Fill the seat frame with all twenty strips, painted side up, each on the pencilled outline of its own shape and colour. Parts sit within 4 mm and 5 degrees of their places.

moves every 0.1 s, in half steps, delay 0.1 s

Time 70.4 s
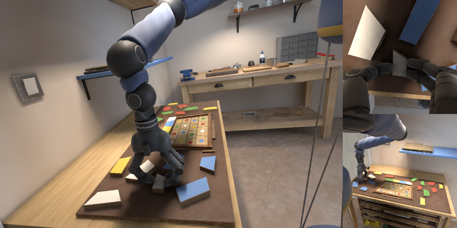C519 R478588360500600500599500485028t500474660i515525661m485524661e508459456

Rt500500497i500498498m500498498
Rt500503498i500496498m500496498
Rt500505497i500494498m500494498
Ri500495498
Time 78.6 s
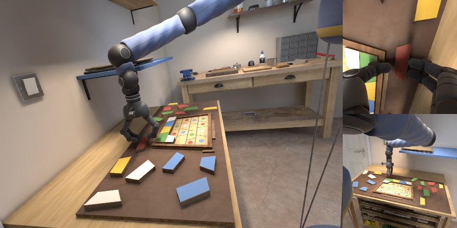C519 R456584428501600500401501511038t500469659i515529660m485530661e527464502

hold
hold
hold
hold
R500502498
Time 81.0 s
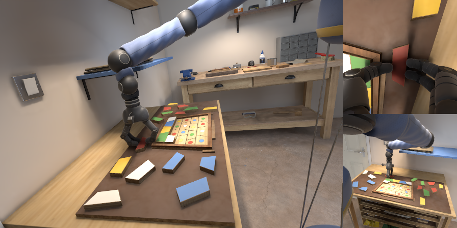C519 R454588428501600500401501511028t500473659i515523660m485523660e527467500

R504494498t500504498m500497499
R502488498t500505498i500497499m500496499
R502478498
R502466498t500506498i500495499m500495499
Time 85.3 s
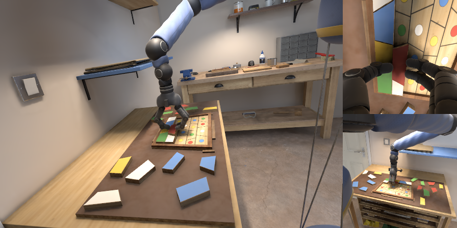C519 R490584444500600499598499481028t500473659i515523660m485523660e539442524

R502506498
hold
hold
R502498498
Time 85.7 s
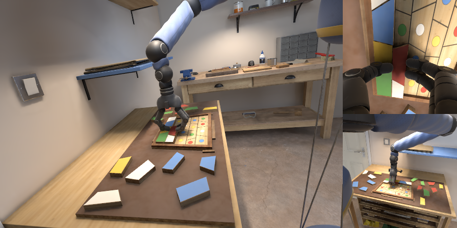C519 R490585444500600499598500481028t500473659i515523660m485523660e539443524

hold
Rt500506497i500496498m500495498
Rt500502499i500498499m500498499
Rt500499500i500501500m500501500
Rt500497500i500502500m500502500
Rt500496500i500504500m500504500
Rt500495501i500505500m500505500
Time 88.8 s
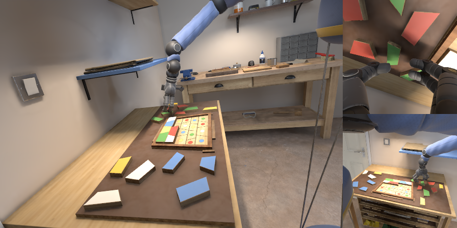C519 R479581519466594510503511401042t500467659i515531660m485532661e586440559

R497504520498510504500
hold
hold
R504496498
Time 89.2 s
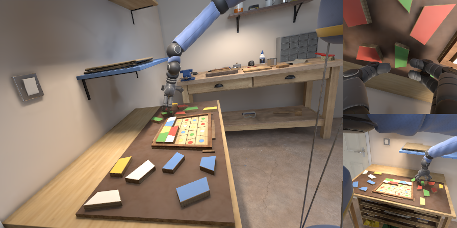C519 R478582520465593510500511401042t500467659i515531660m485532661e587440559

hold
hold
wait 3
R502496496
hold
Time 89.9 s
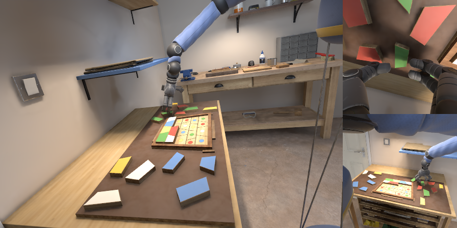C519 R479582520465593510500511401042t500467659i515531660m485532661e588440559

hold
hold
R498506498
R494514498
R496520498
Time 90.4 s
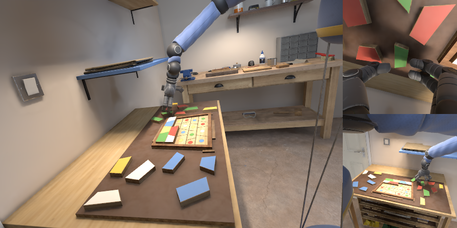C519 R478583520465593510501511401042t500467659i515531660m485532661e586441559

R498522498
R502518498
R504512498
R504504498
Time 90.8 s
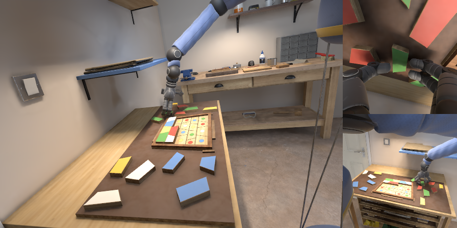C519 R478588520466593510500511401042t500467659i515531660m485532661e584443558

R502500498
hold
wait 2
Rt500509500i500491500m500491500
Rt500501499i500499499m500498499
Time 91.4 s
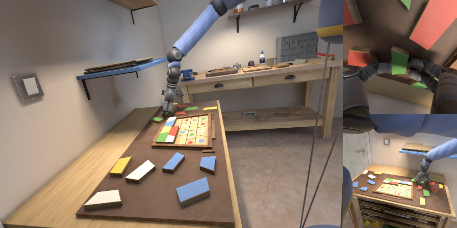C519 R478589520465593510500511401041t500468659i515531660m485531661e584443558

Rt500503499i500497499m500497499
Rt500504498i500497498m500497498
Rt500506498i500495498m500495498
Ri500496499m500496499
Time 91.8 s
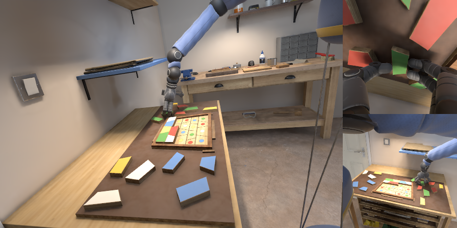C519 R478589520465593510500511401031t500473657i515527659m485526659e584443558

Rt500504499i500495499m500497499
hold
R502494498m500497499
R502490498t500505499i500495499m500496500
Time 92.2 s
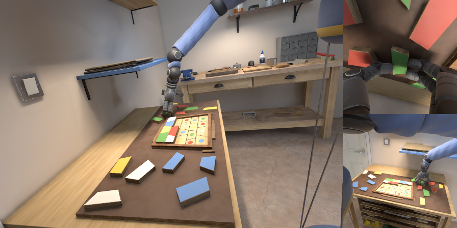C519 R478589520465593510500511401029t500474658i515526659m485525659e584443558

R502484498t500505498m500496499
R502476498t500506498
R504468494500498500500
R509462485500492500500
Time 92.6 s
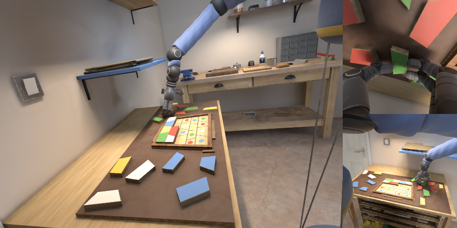C519 R478586520465593510501511401029t500474658i515525660m485525659e586442559

R518460467500482500500
R527460444500468500500e517482509
R539462424500454500500
R548466407500444500500
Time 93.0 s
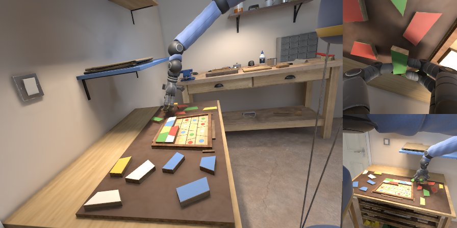C519 R482578511464593504518511402029t500474659i515525660m485525659e591438561

R554474397500440498500
R555482393498438498500
R552490395498438500500
R552496397498440500500e488498495
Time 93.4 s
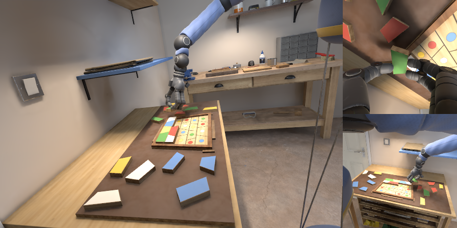C519 R493573489466593488559511420029t500474659i515525660m485525659e594438562

R550508407498446498500e482502495
R539522424498454500500e477514489
R529532450500468500500e479514491
R518530471500482500500
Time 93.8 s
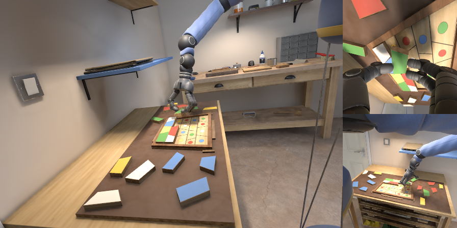C519 R502577472473593477584511446029t500474659i515525660m485525659e589439560

R509528487
R504528496
R502524498
R502520498
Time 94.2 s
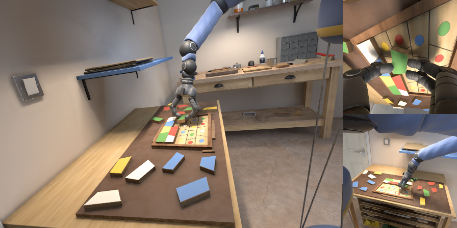C519 R503584469474593475586511450029t500474659i515525660m485525659e586442559

R502512498500498500500
R502506498
R502502498
hold
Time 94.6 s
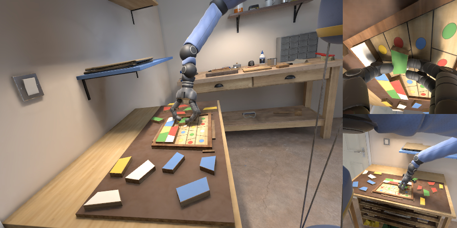C519 R503586469474593475587511451029t500474659i515525660m485525659e585443558

hold
Rt500503498i500497499m500498499
Rt500500501i500499500m500499500
Rt500498500i500502500m500502500
Rt500497500i500503500m500503500
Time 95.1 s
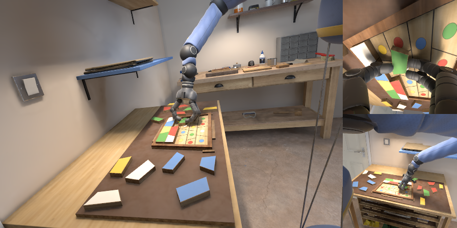C519 R503586469474593475587511451029t500473659i515526660m485525659e585443558

Rt500495500i500504500m500505500
hold
hold
Ri500501500
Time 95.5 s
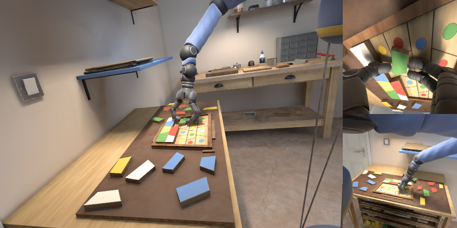C519 R503587469474593475587511451039t500468658i515530660m485529659e585443558

Rm500501501
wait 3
R502492498
R502484498
R502474498
R502466498
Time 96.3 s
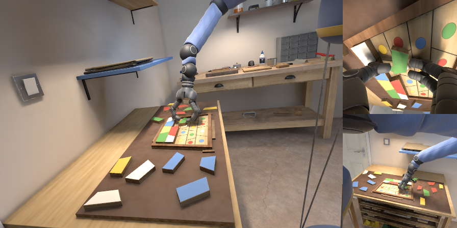C519 R503584469474593475587511451039t500468659i515530660m485530660e586442559

R504470498
R502480498502500498500
R502490500506498492500
R502494500515498485500
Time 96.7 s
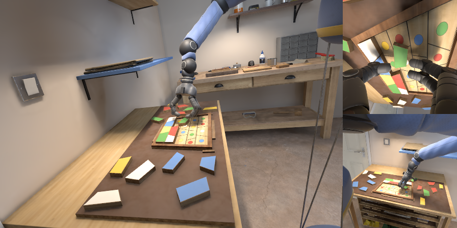C519 R504580469475594476587510451039t500468659i515530660m485530660e586441559

R502498498523498477500e418494459
R500500498532496470500
R500500500530496472500
R502502500521498479500
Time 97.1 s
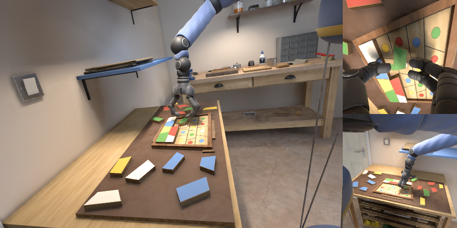C519 R504581470492599492589503455039t500468659i515530660m485530660e568440549

R504502502513498487500
R506502500508498494500
R504500500504500498500
hold
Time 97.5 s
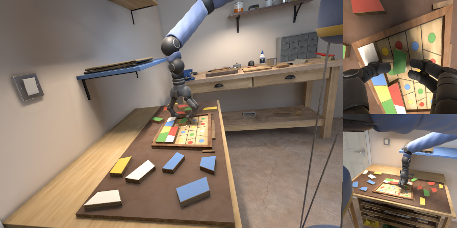C519 R505582471500600499590500456039t500468659i515530660m485530660e562440545

hold
hold
hold
hold
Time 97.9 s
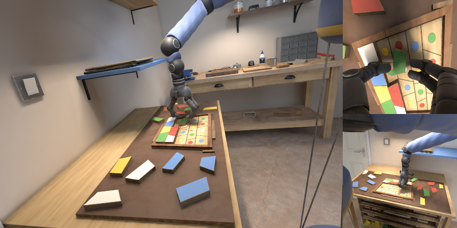C519 R504582471500600500590500456039t500468659i515530660m485530660e561440545

hold
hold
hold
R504498498
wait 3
